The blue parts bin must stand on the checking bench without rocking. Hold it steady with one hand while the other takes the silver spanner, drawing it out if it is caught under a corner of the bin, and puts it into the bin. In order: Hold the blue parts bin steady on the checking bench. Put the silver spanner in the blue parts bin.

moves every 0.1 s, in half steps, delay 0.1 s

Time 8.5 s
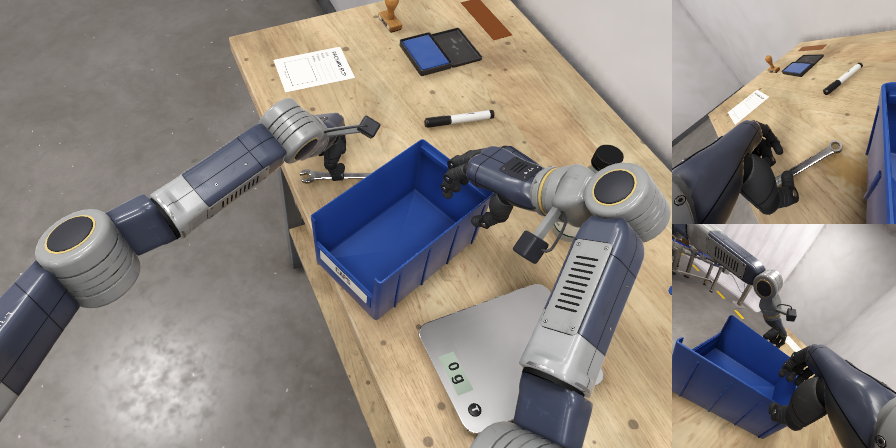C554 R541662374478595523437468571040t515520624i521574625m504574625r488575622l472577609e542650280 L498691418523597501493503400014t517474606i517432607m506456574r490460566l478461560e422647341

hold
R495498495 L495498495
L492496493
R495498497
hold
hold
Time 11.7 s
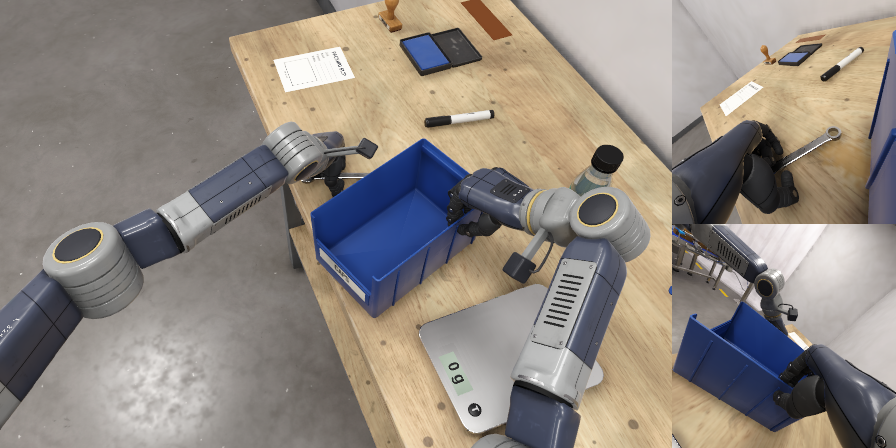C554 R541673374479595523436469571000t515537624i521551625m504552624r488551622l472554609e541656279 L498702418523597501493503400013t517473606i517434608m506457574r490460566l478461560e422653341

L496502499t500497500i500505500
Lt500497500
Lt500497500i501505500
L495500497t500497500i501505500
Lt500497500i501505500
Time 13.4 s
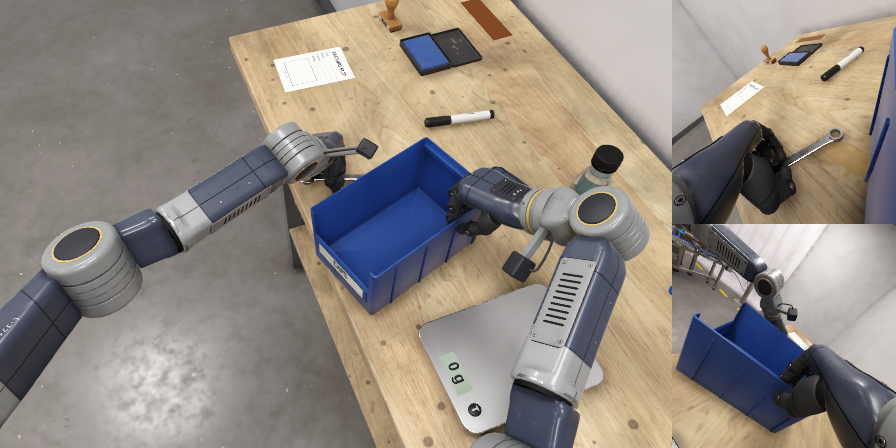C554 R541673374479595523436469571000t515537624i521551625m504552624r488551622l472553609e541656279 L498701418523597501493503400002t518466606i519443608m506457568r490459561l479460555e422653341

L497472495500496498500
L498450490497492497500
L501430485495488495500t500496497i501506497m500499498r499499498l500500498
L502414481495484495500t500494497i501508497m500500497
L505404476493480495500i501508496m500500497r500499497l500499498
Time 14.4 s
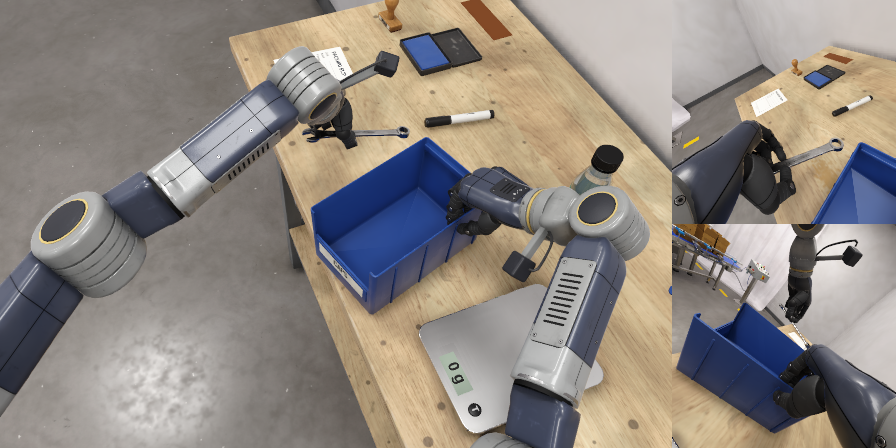C554 R541673374479595523436469571000t515537624i521551625m504551624r488550622l472553609e541656279 L502662408533595499524491403002t518467607i518443609m506456564r490457557l478459552e429632336

L522476424488472492500e517484484
L526496411488470492500e510496490
L528508404488470490500
L527512408488472490500
L525510417488474492500
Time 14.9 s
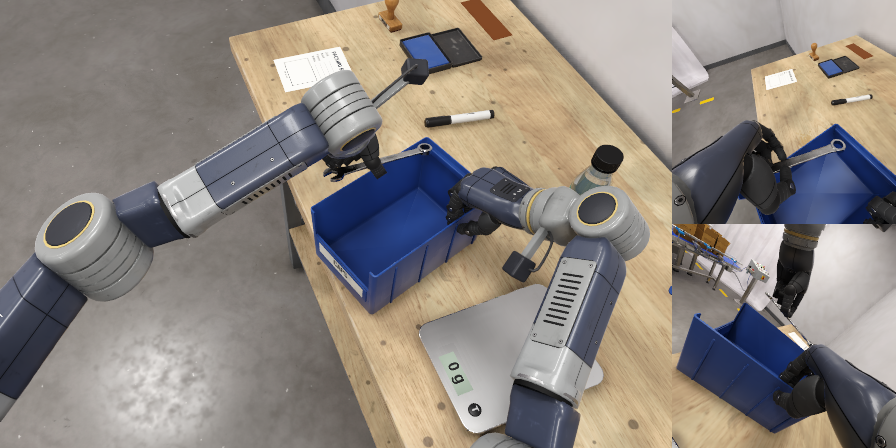C554 R541673374479595523436469571000t515537624i521551625m504551624r488550622l472553609e541656279 L511660385541591500549478415002t518467607i519443609m506455563r489457556l478459551e432632334

L521508434491480496500
L511506457495488497500
L503502477498494498500
L498500490498498498500
hold
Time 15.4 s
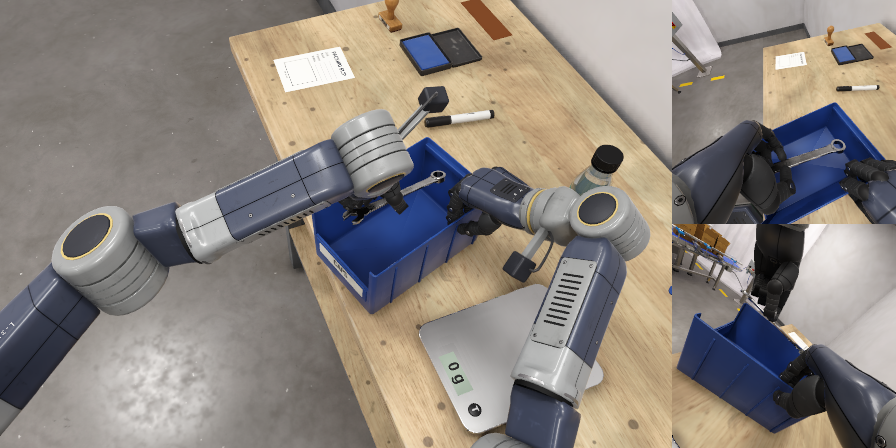C554 R541673374479595523436469571000t515537624i521551625m504551624r488550622l472553609e541656279 L515662374544590501557472423002t518466607i519443609m506455563r489457556l478459551e436633332

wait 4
L496498499
hold
hold
Rm500497498l499500500 L498508500
L498522502
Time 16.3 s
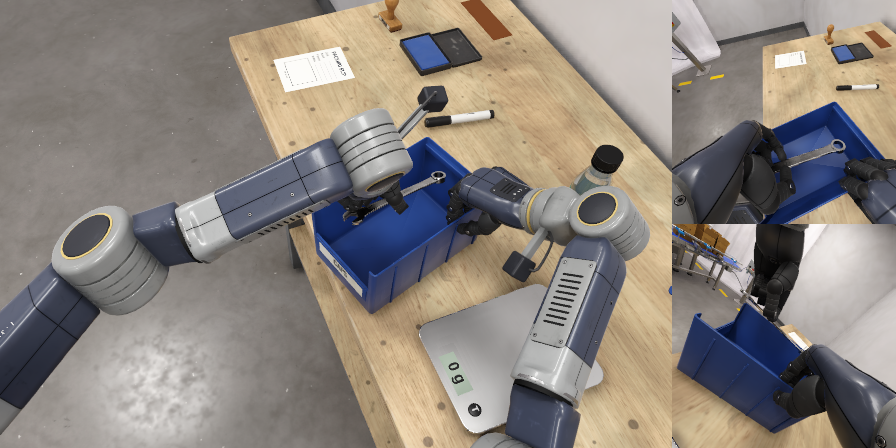C554 R541673374479595523436469571000t515537624i521551625m504551624r488550622l472553609e541656279 L515662375544590500557472423002t518466607i519443609m506455563r489457556l478459551e436633332

L500540502500502500500
L501556504500504500500
Rt500512496m501498499l501499500 L504572507500504500500
L506580509500504500500e500538500
L506578507500504500500e502532500
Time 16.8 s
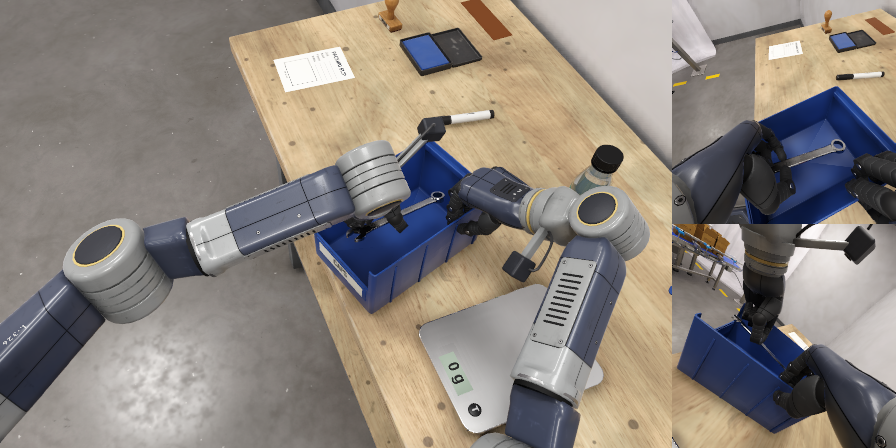C554 R541673374479595523436469571000t515537624i521551625m504551624r488550622l472553609e541656279 L517680376544590498554472421002t518466607i519443609m506455563r489457556l478459551e435642333

L503572505500504500500
L503562505
L503550503
L500536500
L498522498
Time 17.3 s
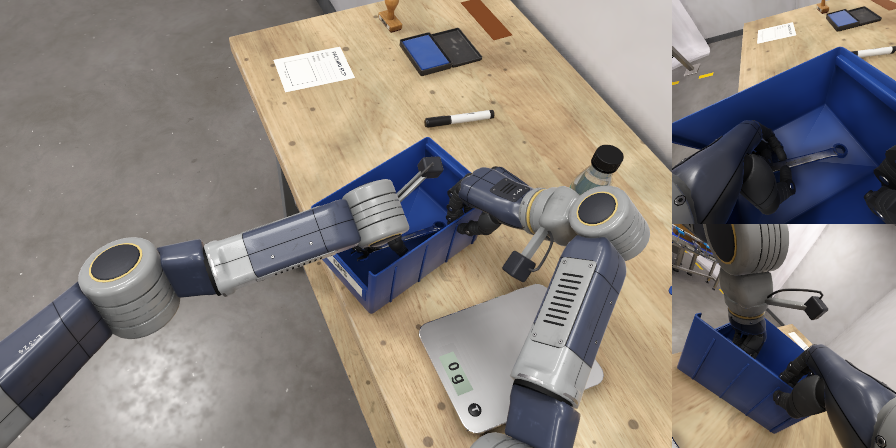C554 R541673374479595523436469571000t515537624i521551625m505551624r488550622l472553609e541656280 L519696378543590498553472420002t518466607i519443609m506455563r489457556l478459551e436650332

L498512498
L498506498502502500500
L498502498
hold
hold
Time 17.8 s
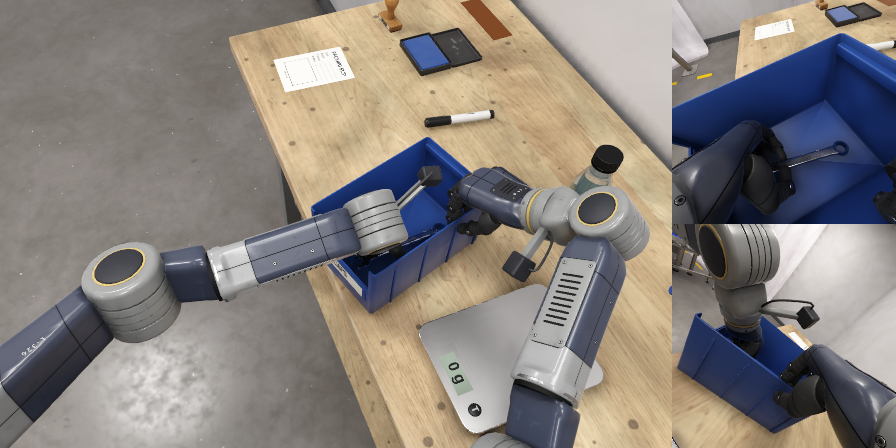C554 R541673374479595523436469571000t515537624i521551625m505551624r488550622l472553609e541656280 L519698378543590498552473419002t518466607i519443609m506455563r489457556l478459551e436651332

hold
Lt500496498i500505497
Lt500500499i500501500
Lt500502500i500498500
Lt500503500i500497500
Lt500505501i500495500
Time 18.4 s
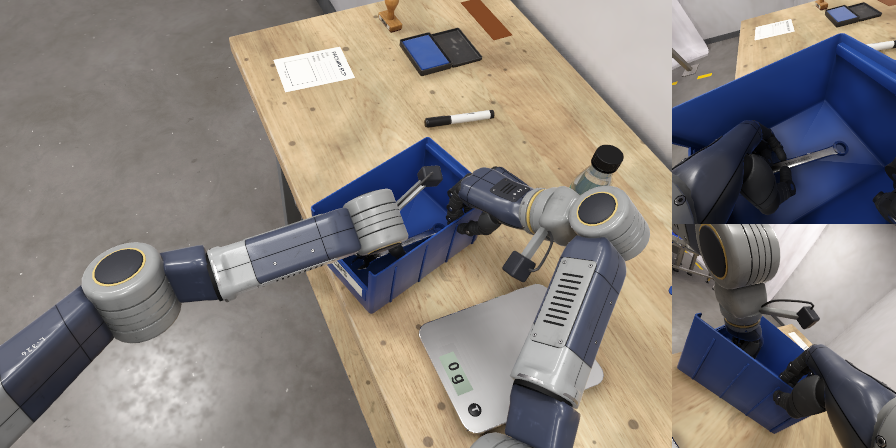C554 R541673374479595523436469571000t515537624i521551625m505551624r488550622l472553609e541656280 L519698378543590498552473419005t517468606i519442609m506455563r489457556l478459551e436651332

Lt500507501i499491499m500501504r500502503l500501502
Lt500504500m500502507r500501503l501503503
Lm500502508r500502506l501502505
Ri500493498l501499500 Lm500500506r500500504
Lm500499504
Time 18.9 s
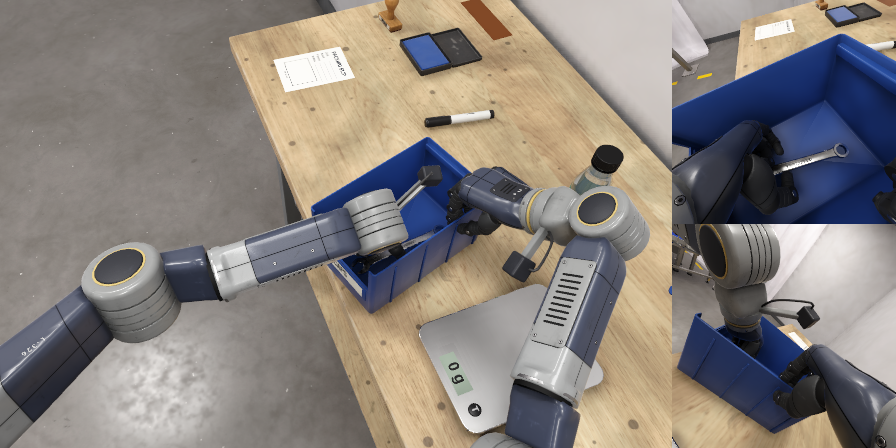C554 R541673374479595523436469571000t515537624i521551625m505551624r488550622l472553609e541656280 L519698378543590498552473419014t517474607i518433608m506457571r490459562l479461556e436651332

L495496497r500500502l500500502
L495494497m500500502r500500502
L496488499l500500502
L493478497r500500502l501500502
L491460496
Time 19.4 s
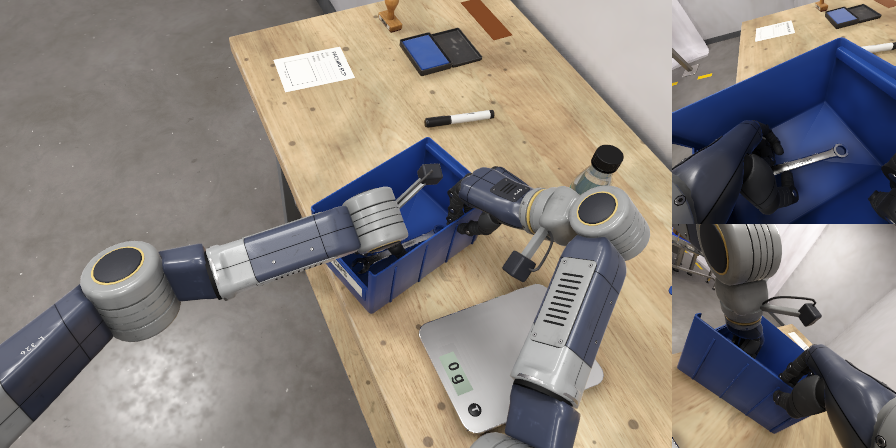C554 R541673374479595523436469571000t515537624i522551626m505551624r488550622l473553609e541656280 L518696378543590498552473419014t517474607i518433608m506457574r490459564l478461559e435650332

L491438496
L489420496r500501501
L487408495e500450500
L486404493e503446497
L486406493e505450493
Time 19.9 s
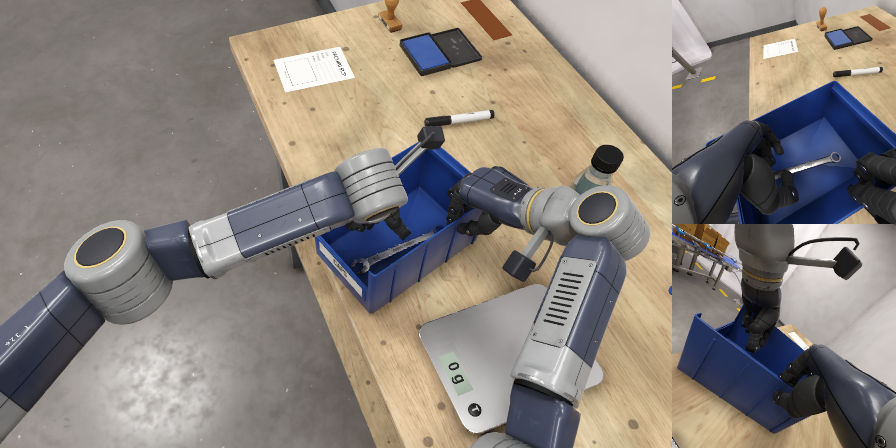C554 R541673374479595523436469571000t515537624i522551626m505551624r488550622l473553609e541656279 L516674377544590498553473419014t517474607i518433608m506457574r490460566l479461559e434639333

L488424492e506458490
L491446496
L493470497
hold
L496498499
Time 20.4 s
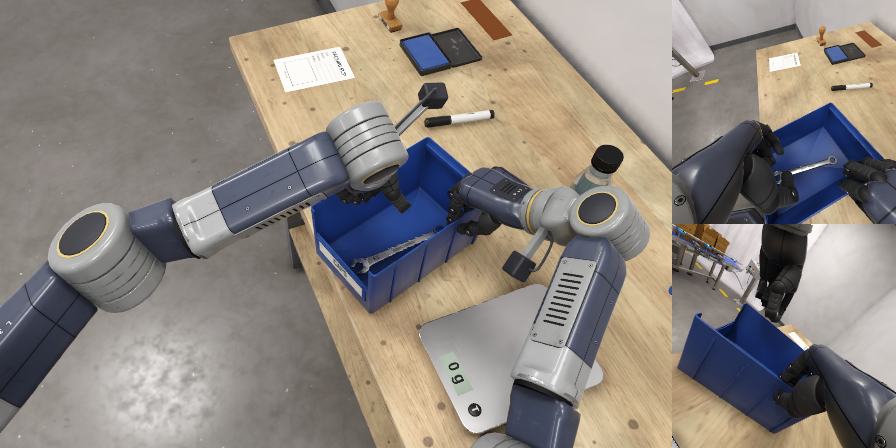C554 R541673374479595523436469571000t515537624i522551626m505551624r488550622l473552609e541656279 L515661376543590498552473419014t517474607i518433608m506457574r490460566l479461559e435632332

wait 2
Rt500506498i499496498m500499499r500499500 L491496498t499508501i499492500
Rt500499500i500499500m500499500r500499500 L485492497t497513506i497484508
Rt500498500i500502500m500502500r500502500l500502500 L475486497t497514507i498487507
R497496497t500498500i500503500m500503500r500503500 L466480495t498510506i499490507
R497486497t500497500i500506501m500505500r500505500l500505500 L458476493t499505503
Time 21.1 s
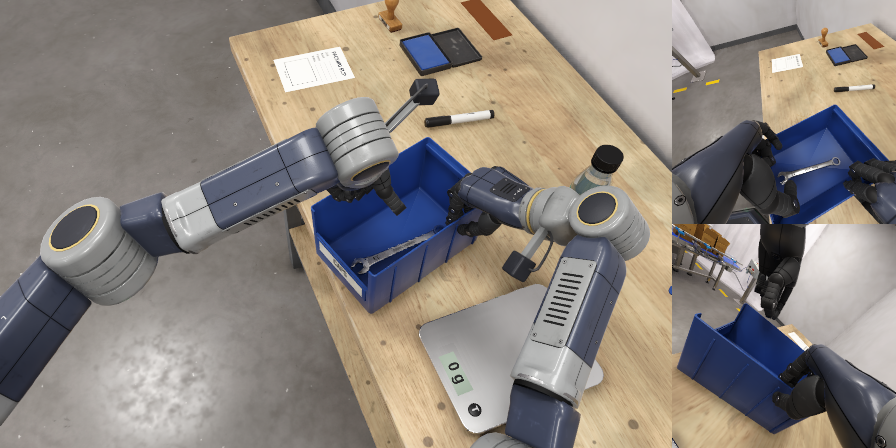C554 R541673374479595523437469571004t515534625i522552626m504553624r488552622l473554609e541656279 L510659376544590498552473419035t515488613i515418615m506457574r490460566l479461559e431632335

R497474497t500493500i500512500m500509501r500508499l500511500 L453472492t499503502i500498501
R499456494t500484499i501525499m500517501r500518500l501514500 L451472492t500501501
R499444488t500478499i500524498m500521501r500521500l500524500 L454472494t501501501
R502436479t500481500i499519499m500523501r500523501l499519501 L454472494
R506432470t500489500i499512499r500515500l500515500 L454472494498500500500
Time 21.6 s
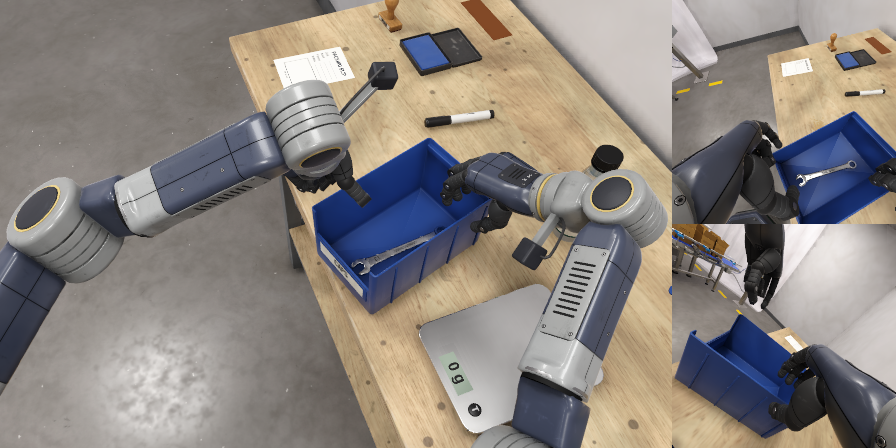C554 R542661372479595523437469571049t515513624i521578625m504576625r487575622l473578610e542650279 L498651374544590498552473419039t515491616i515416616m506457574r490460566l479461559e420631341

R509436467i500506500r500510500l500507499 L458474493
R509446467l500505499 L464480494
R507462474i500501500 L475486497e481492506
R505476485 L483490498
R500488492
